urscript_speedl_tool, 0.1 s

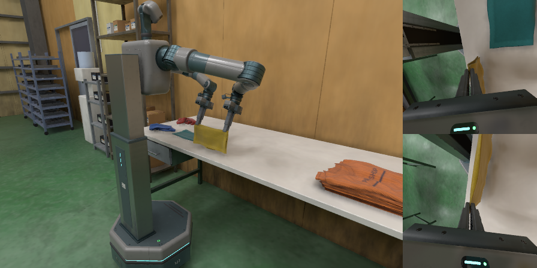R 141 395 1343, -32 90 -30, 65 43 62, 4. L -24 396 1513, -32 90 -29, 65 43 62, 5. Base. Camera 1356, 0 30 96, 100 1 0

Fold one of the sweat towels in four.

speedl(in_tool([0.000, 0.000, 0.000, 0.00, 0.00, 0.00]), a=5) # right
rq_move(255) # right
speedl(in_tool([0.000, 0.000, 0.000, 0.00, 0.00, 0.00]), a=5) # left
rq_move(247) # left
set_base([0.000, 0.000, 0.00])
